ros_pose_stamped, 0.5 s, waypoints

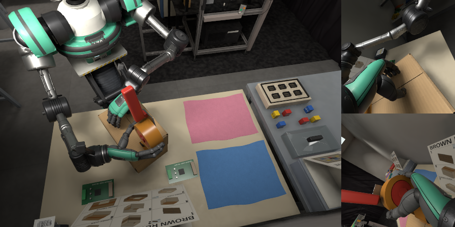R 602 -68 1127, -26 96 1, 96 26 -9, 96, tips 16 -7 123, 20 113 119, 4 113 123, -13 109 121, -29 107 101. L 418 -88 1007, -1 -1 -100, -2 100 0, 47, tips 16 -17 124, 21 -78 125, 4 -81 125, -12 -83 121, -27 -85 110. Base. Camera 866 -169 1711, -41 31 -86, 60 80 0
right_pose: {position: {x: 0.6022, y: -0.0680, z: 1.1267}, orientation: {x: -0.451, y: -0.542, z: -0.406, w: 0.581}}
right_gripper: {position: 0.0960}
right_thumb: {thumb_x: 0.0157, thumb_y: -0.0069, thumb_z: 0.1235}
right_index: {index_x: 0.0203, index_y: 0.1128, index_z: 0.1188}
right_middle: {middle_x: 0.0036, middle_y: 0.1131, middle_z: 0.1233}
right_ring: {ring_x: -0.0131, ring_y: 0.1089, ring_z: 0.1208}
right_little: {little_x: -0.0287, little_y: 0.1067, little_z: 0.1008}
left_pose: {position: {x: 0.4178, y: -0.0879, z: 1.0071}, orientation: {x: 0.008, y: -1.000, z: 0.003, w: 0.003}}
left_gripper: {position: 0.0473}
left_thumb: {thumb_x: 0.0165, thumb_y: -0.0172, thumb_z: 0.1242}
left_index: {index_x: 0.0213, index_y: -0.0781, index_z: 0.1249}
left_middle: {middle_x: 0.0044, middle_y: -0.0808, middle_z: 0.1246}
left_ring: {ring_x: -0.0122, ring_y: -0.0830, ring_z: 0.1214}
left_little: {little_x: -0.0274, little_y: -0.0851, little_z: 0.1096}
base: {forward: 0.0000, left: 0.0000, turn_left: 0.000}

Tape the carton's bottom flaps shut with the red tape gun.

right_pose: {position: {x: 0.5966, y: -0.0686, z: 1.1253}, orientation: {x: -0.451, y: -0.541, z: -0.406, w: 0.582}}
right_gripper: {position: 0.0894}
right_thumb: {thumb_x: 0.0117, thumb_y: 0.0241, thumb_z: 0.1245}
right_index: {index_x: 0.0169, index_y: 0.0969, index_z: 0.1230}
right_middle: {middle_x: 0.0054, middle_y: 0.0901, middle_z: 0.1257}
right_ring: {ring_x: -0.0101, ring_y: 0.1020, ring_z: 0.1225}
right_little: {little_x: -0.0286, little_y: 0.1066, little_z: 0.1009}
left_pose: {position: {x: 0.4188, y: -0.0857, z: 0.9977}, orientation: {x: 0.009, y: -1.000, z: -0.003, w: 0.004}}
left_gripper: {position: 0.0546}
left_thumb: {thumb_x: 0.0154, thumb_y: -0.0124, thumb_z: 0.1246}
left_index: {index_x: 0.0211, index_y: -0.0814, index_z: 0.1251}
left_middle: {middle_x: 0.0044, middle_y: -0.0822, middle_z: 0.1252}
left_ring: {ring_x: -0.0122, ring_y: -0.0828, ring_z: 0.1214}
left_little: {little_x: -0.0275, little_y: -0.0851, little_z: 0.1096}
